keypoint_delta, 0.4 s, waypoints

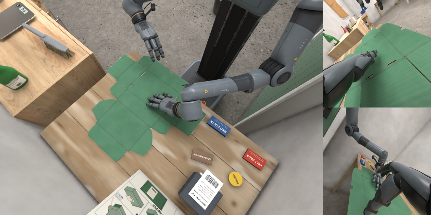R -42 636 506, 21 88 -42, 39 -47 -79, 96, tips 17 -13 122, 29 106 123, 6 107 125, -18 107 121. L 20 765 260, 0 100 -2, 83 -1 -56, 30, tips 58 -103 74, 33 -143 96, 6 -156 97, -22 -144 97. Base. Camera 754, -2 94 34, 100 2 0

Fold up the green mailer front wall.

R498500501500501498500500499t500500500i500500500m500500500r500500500 L468467524508495497527501486t500500500i500502502m500520519r500502501 B500500500
